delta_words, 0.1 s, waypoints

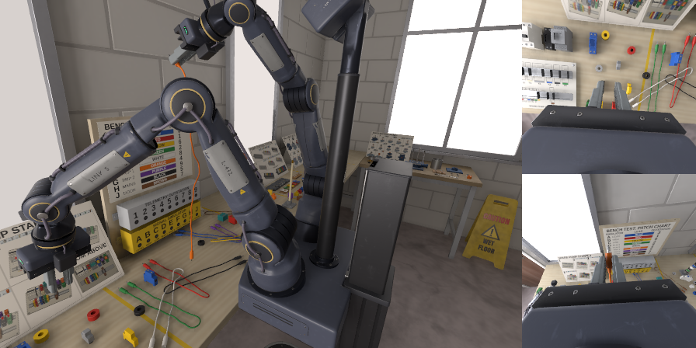R -219 -62 719, -76 47 45, 51 0 86, 11. L -433 428 464, -22 97 13, 51 0 86, 20. Base. Camera 679, 1 32 95, 100 -4 0

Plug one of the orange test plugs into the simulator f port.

R right 0 tipaway 0 close 11 L right 1 B501500500
